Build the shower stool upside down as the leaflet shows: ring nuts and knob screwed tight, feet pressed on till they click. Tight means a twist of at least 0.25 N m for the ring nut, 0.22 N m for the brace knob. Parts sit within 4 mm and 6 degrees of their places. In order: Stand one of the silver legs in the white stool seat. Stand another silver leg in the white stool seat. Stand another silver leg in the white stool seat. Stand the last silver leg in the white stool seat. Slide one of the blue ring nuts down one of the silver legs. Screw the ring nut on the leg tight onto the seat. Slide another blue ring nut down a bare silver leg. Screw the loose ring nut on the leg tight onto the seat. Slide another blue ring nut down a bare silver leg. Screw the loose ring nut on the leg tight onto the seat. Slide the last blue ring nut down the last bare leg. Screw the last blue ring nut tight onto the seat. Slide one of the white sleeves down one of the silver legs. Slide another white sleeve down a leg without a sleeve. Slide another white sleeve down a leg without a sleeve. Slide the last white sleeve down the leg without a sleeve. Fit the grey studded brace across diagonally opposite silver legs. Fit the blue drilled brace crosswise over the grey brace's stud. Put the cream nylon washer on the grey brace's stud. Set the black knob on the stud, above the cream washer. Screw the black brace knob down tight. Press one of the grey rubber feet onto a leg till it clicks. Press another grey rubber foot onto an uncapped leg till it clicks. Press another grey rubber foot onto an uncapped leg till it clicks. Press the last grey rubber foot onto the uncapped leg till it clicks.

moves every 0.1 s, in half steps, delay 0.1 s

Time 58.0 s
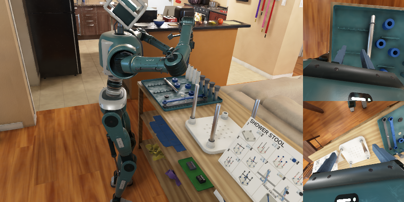C528 R550609561501600500491500600110e532588497 L536684715483591538597508524044e483610729

L545566580536492504500
L555572568535492502500e577540458
L562576560534492501500e586546445
L560570555530494501500e581550438
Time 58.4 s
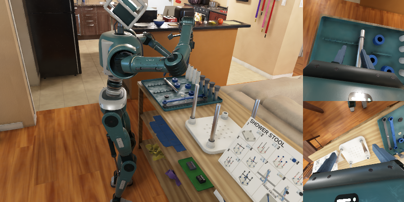C528 R550609561501600500490500600110e532588497 L545698732477578558594504533044e494616723

L539544532518496500500
hold
hold
hold
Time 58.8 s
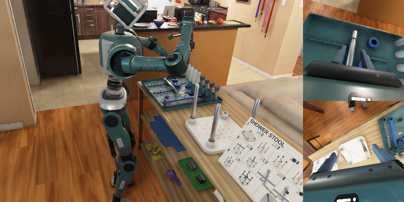C528 R550609561501600500491500600110e532588497 L551705738475571566593500536044e505623715

L502502499
hold
L502502499e496508500
Le487522502
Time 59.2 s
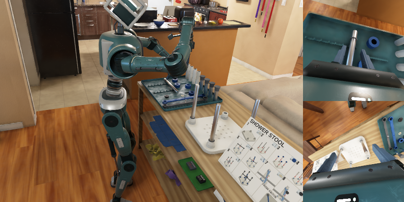C528 R550609561501600500491500600110e532588497 L551705738475571566594500535044e505623715

Le481532503
Le479536502
L500500500e478536500
L500500500e479536498
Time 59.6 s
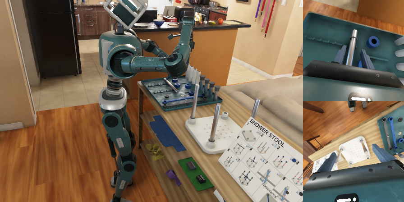C528 R550609561501600500491500600110e532588497 L551705737475571566593500536044e501629715

L502500499e478536496
L502500499500502500500e481536494
Le482536491
Le486536489
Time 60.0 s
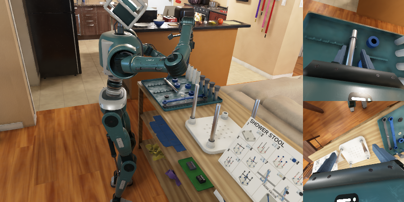C528 R550609561501600500491500600110e532588497 L551705737475571566594500535044e497636714

Le484538486
L502500499e486538485
Le486538482
Le487538480
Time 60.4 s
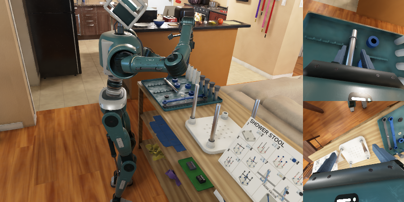C528 R550609561501600500491500600110e532588497 L551705737475571566594500535044e494644712

Le487538475
Le488538472
L502500499e490538471
Le493536470
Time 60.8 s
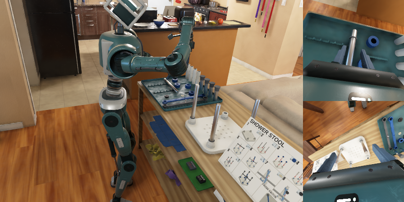C528 R550609561501600500491500600110e532588497 L551705738475571565594500535044e491653706

Le494530471
hold
hold
hold
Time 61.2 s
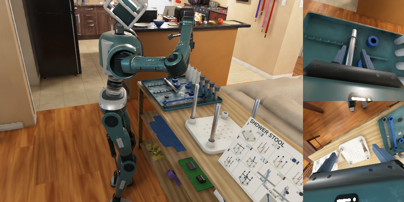C528 R550609561501600500491500600110e532588497 L551705738475571566594500535044e490657702

L498546496502500499500
L496586493
L496588493
L499554498502500499500
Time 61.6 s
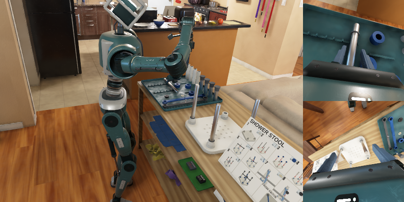C528 R550609561501600500491500600110e532588497 L551716737475571566594500535044e491659699

L499524498
hold
hold
L500504500500500500460
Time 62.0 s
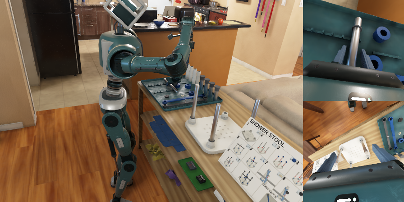C528 R550609561501600500491500600110e532588497 L551721737475570567593499535044e492660696

L500504500498500501460
L500502500498500501460
L500502500498500501467
hold
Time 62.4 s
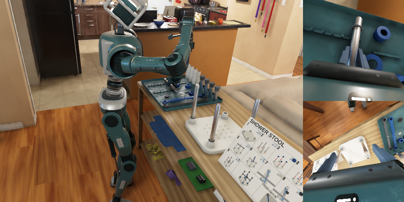C528 R550609561501600500491500600110e532588497 L551721736475571566593499536024e492661696

hold
L498494501
L496456500
L489416501501498497500
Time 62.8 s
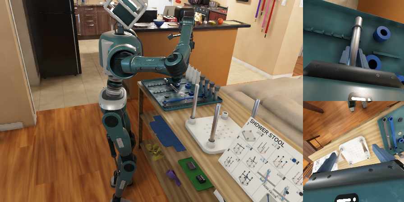C528 R550609561501600500491500600110e532588497 L551720736475571566594500535024e492660696

L464410505501490488500
L436428510502480481500
L415450514501474475500
L408462513502472472500
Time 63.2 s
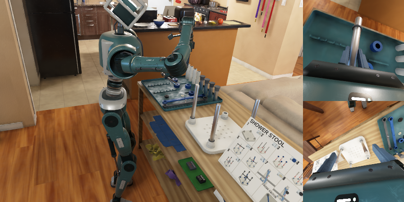C528 R550609561501600500491500600110e532588497 L542704738477573565590490543024e482659705

L406468514502472472500
L408470513502472472500e400490520
L406470514500472473500e398488512
L408470513500472473500e399488505
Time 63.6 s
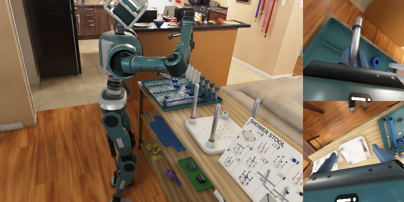C528 R550609561501600500491500600110e532588497 L520697741481578560574471561024e456656712

L406468514502472472500e396486495
L408470513502472472500e399492482
L409470515502472472500e400496468
L409470515502472472500
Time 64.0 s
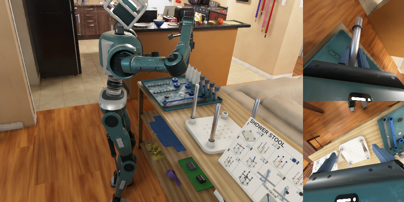C528 R550609561501600500491500600110e532588497 L504691744485581557556459572024e440654711

L411468514502472472500
L411470514502472472500
L407468516502472472500
L410470517502474472500
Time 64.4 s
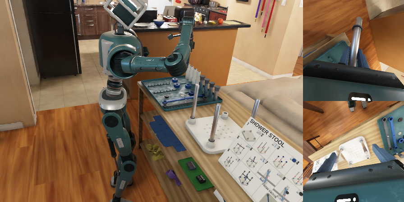C528 R550609561501600500491500600110e532588497 L482684747492583555528449581024e417655696

L410470517502474472500
L411468514502472472500
L411466514502472472500
L413466515502474472500
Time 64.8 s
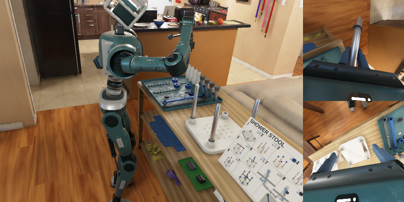C528 R550609561501600500491500600110e532588497 L463677750498584555501445584024e406655679

L414464517502474472500
L418460515500472473500
L418454515500472473500
L422450515502472472500
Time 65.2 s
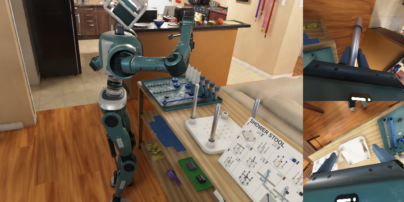C528 R550609561501600500491500600110e532588497 L446669753504583555474448581024e403655669

L425444516502472472500
L429440514502472472500
L430434513502474472500
L435432513502474472500
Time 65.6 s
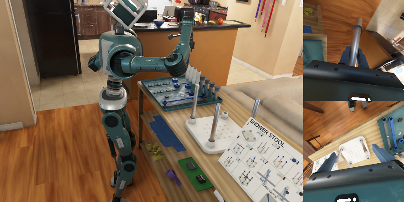C528 R550609561501600500491500600110e532588497 L432658756510582557452454574024e401654667

L435428513502472472500
L437424512501472470500
L437424512502474472500e493478530
L439424513500474473500
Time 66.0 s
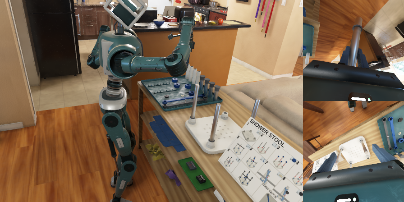C528 R550609561501600500491500600110e532588497 L419643758516578560430466563024e399651670

L439424513500472473500
L439424513502472472500
L437422512502472472500
L439424513502474472500
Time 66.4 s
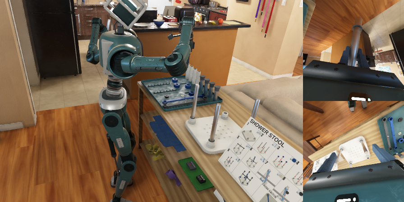C528 R550609561501600500491500600110e532588497 L406627760519575564414482547024e397644677

L439424513502474472500
L441428512501474475500
L463454507501482484500
L486482503
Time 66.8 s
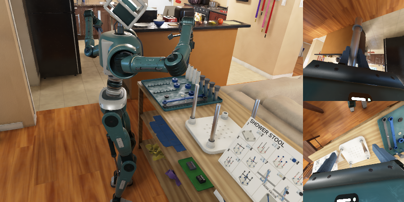C528 R550609561501600500491500600110e532588497 L394612763522571567405500531024e393634682

hold
hold
hold
B500500499
B500500495
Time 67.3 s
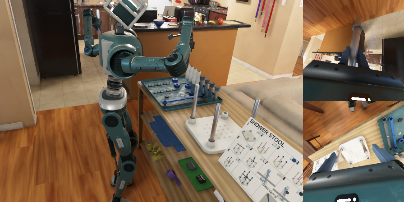C528 R550609561501600500491500600110e532588497 L393611763521570568404500529024e393633683

B501499486
B501498474
B502498463
B502498454
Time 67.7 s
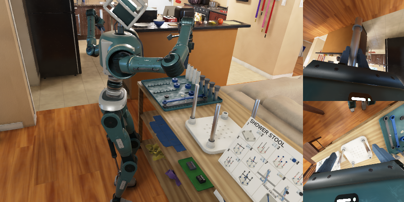C528 R549609556501600500496500600110e529588494 L402611765525570567406500534024e396633684

B502497445
B503496438
B503496430
B503496425
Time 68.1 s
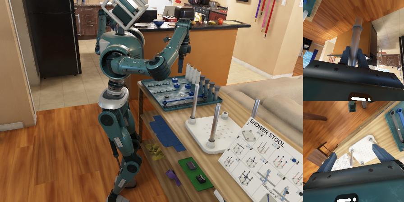C528 R541609537501600500515500599110e508588479 L436611770537570561414500551024e416633692

B503496420
B504495419
B504495416
B503495416
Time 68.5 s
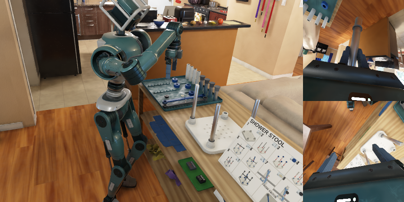C528 R526609516501600500537500593110e480588467 L479611768550570551429500570024e441633696

B503495417
B503496421
B503496426
B503496430
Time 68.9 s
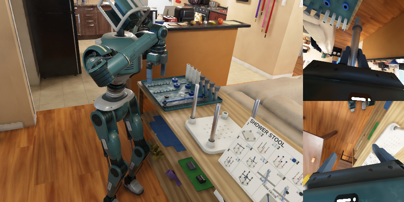C528 R507609500501600500558500582110e451588463 L519611755560570538447500585024e466633694

B503496438
B503497446
B502498455
B501499465
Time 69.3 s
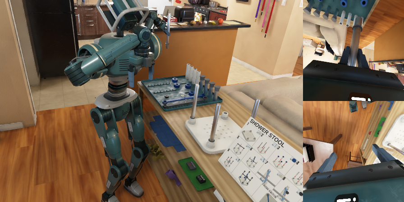C528 R493609491501600500569500572110e434588463 L542611742565570529460500591024e480633691

B501499474
B501499486
B501499494
B500500492
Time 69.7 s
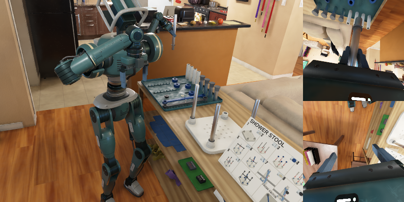C528 R486609489501600499574500568110e425588464 L552611736567570524466500594024e488633688

B501500482
B502500470
B503500459
B504500450
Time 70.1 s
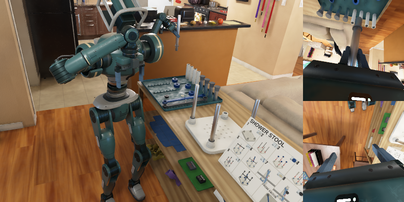C528 R481609487500600499578500563110e419588465 L561611730568570520472500596024e493633686

B504500441
B505500433
B505500428
B506500423
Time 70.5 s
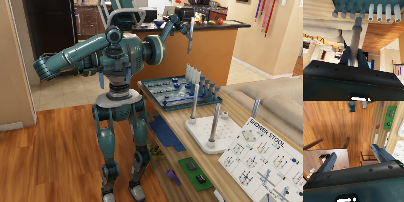C528 R464609482500600499587500549110e400588472 L585611707571570508489500599024e509633677

B506500420
B506500416
B506500416
B506500416
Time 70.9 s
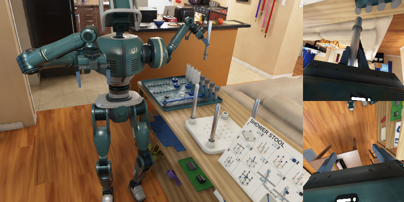C528 R437609482500600499597500524110e371588490 L614611667570570489515500599024e534633656

B506500418
B505500424
B505500429
B504500436
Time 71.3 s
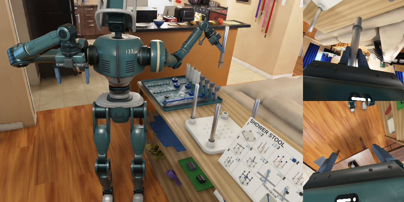C528 R416609487500600499600500502110e353588510 L629611628566570474537500593024e549633635

B504500442
B504500451
B503500460
B502500471
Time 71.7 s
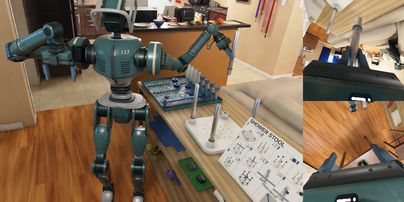C528 R402609492500600499599500487110e343588525 L634611600561570464550500587024e556633619

B501500482
B501500492
hold
hold
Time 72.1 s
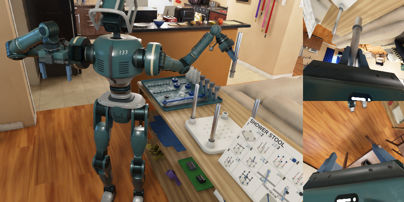C528 R399609494500600499599500484110e342588528 L634611594560570462553500585024e557633615

hold
hold
hold
L500540500
L502582499
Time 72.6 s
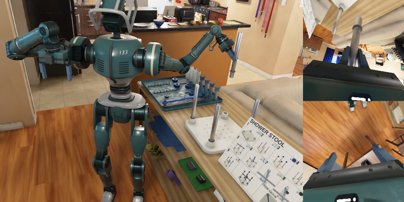C528 R399609494500600499599500484110e342588528 L634612594560570462553500585024e557633615

L502604499
L501600497
L501602497
L501600497e464558473
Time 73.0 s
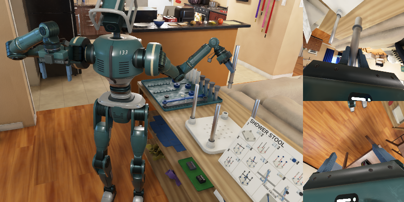C528 R399609494500600499599500484110e342588528 L635633594560570462553500585024e550645613

L502598499e467554470
L501600497
L502600499
L500602500
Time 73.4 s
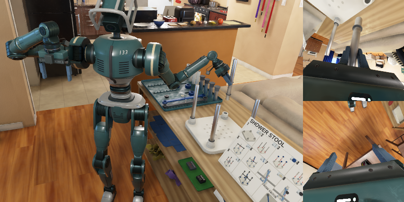C528 R399609494500600499599500484110e342588528 L635654594560570462553500585024e542657607

L502602499500502500500
L501594497
L499560498
L500522500
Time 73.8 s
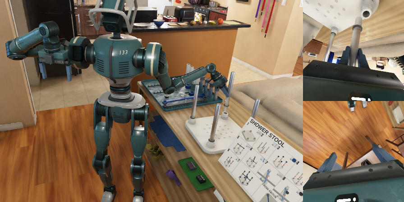C528 R399609494500600499599500484110e342588528 L635675593560570462554500584024e535665601

hold
hold
hold
hold
L510508520501500502500e513496498
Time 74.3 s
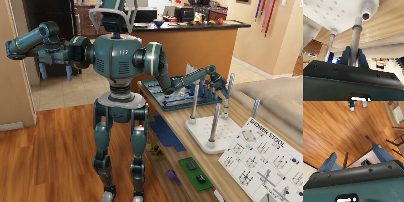C528 R399609494500600499599500484110e342588528 L636675593560571462554500584024e535664601

L521518536e520490503
L518522531
L508518512
L500518500
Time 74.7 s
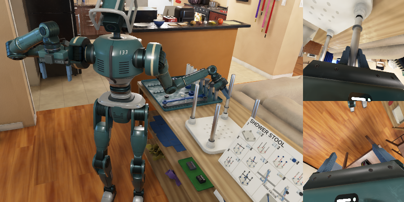C528 R399609494500600499599500484110e342588528 L639679599559571462554500584024e537663602

L499522498
L500516500
hold
hold
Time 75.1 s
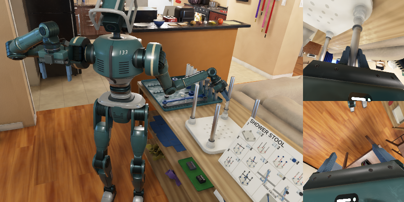C528 R399609494500600499599500484110e342588528 L639682598559571462554500584024e537664601

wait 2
L498514501
L498530501
L498540501
L500536500501500502520
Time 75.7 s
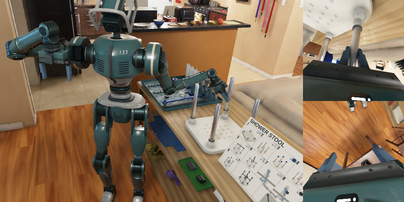C528 R399609494500600499599500484110e342588528 L639686598559571462554500584024e536665600

L500522500
hold
hold
L500500500
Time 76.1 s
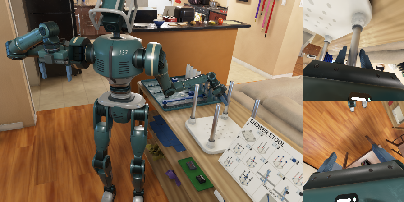C528 R399609494500600499599500484110e342588528 L639690598559571462554500584044e535666599

hold
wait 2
L473468518500498500500
L450438539500496500530
L451434566500486500500e465492529
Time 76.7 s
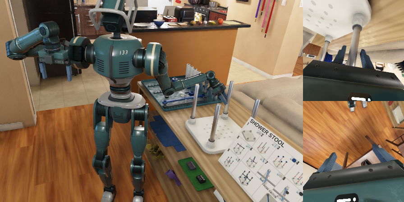C528 R399609494500600499599500484110e342588528 L634684602560572464552500585047e532665602

L471454580500474500500e479492520
L492474590500466500500e489490514
L502484591500462500500e496490513
L504488592500462500500e500490513
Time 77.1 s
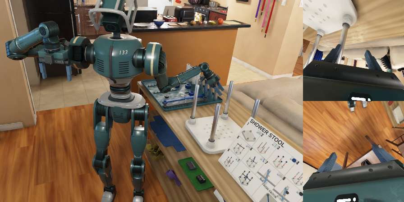C528 R399609494500600499599500484110e342588528 L630677617565571475536500593074e529664605

L504486592500460500500
L504486592500460500500e496478527
L504488592502460499500e495474530
L503488593502462499500
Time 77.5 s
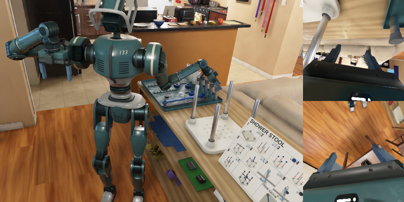C528 R399609494500600499599500484110e342588528 L631674636570572494509500600074e529660609

L502488591500460500500
L501486589500460500500
L501488589502460499500
L498492589502462499500
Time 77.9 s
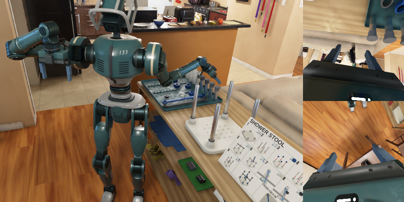C528 R399609494500600499599500484110e342588528 L631672655569572514480500598074e530656613

L492498585502462499500
L485506575502460499500e513494500
L478516567500460500500e504496503
L470526560500460500500e493496508
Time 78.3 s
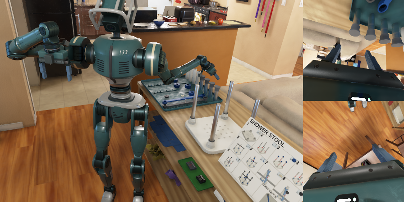C528 R399609494500600499599500484110e342588528 L628673673561571534451500587074e534652615

L462532558502460499500
L458540550502462499500
L456546545500462500500
L451552541500460500500e487510496
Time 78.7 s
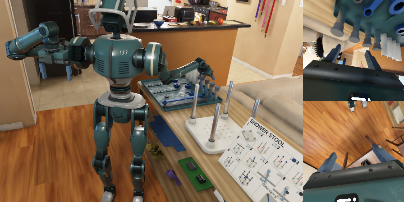C528 R399609494500600499599500484110e342588528 L621679683551571548431500573074e532653615

L447556536500460500500e484510495
L441558535500460500500
L442560532500462500500
L443560529502462499500e495508494
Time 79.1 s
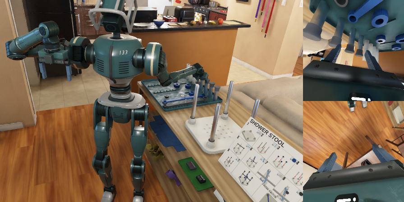C528 R399609494500600499599500484110e342588528 L610691691536571561414500551074e530655614

L441562530502460499500e496502497
L440560533502460499500e507502496
L443558529500464500500
L463536516500476500500
